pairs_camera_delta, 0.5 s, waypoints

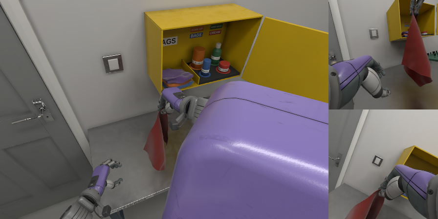R -7 -1 617, -34 41 85, -34 -89 29, 0, tips 15 39 125, 22 50 126, 6 49 126, -13 47 122. L -181 253 695, 40 21 89, 22 92 -32, 40, tips 15 -19 125, 21 -74 125, 4 -74 125, -13 -75 121. Base. Camera 824, 2 -71 -70

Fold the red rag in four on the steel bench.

R: position x=-2 y=+0 z=+0 rotation rx=+0.0 ry=-1.1 rz=-1.0 thumb thumb_x=+6 thumb_y=+40 thumb_z=-23 index index_x=-4 index_y=-26 index_z=-14 middle middle_x=-1 middle_y=-13 middle_z=-7 ring ring_x=+0 ring_y=+1 ring_z=+0 | L: position x=-4 y=-6 z=+3 rotation rx=-2.6 ry=+6.9 rz=-1.5 grip=-1 thumb thumb_x=+0 thumb_y=+0 thumb_z=+0 middle middle_x=+0 middle_y=+0 middle_z=+0 | base forward=+0 left=+0 turn_left=+0.0
